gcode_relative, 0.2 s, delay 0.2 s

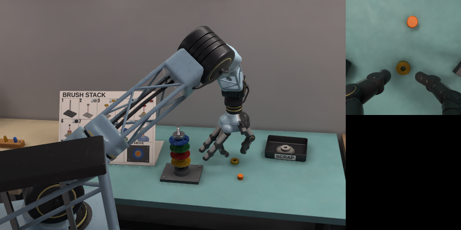R 537 -605 61, 0 0 -100, -2 100 0, 45, tips 0 -35 176, 30 124 158, 0 33 178, -30 123 158. Camera -808 -192 975, 88 -12 -47, -18 -98 -8

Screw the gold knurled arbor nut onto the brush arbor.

G91 G1 X0.0 Y-0.2 Z-4.7 A0.0 B0.0 C0.0 S45.1
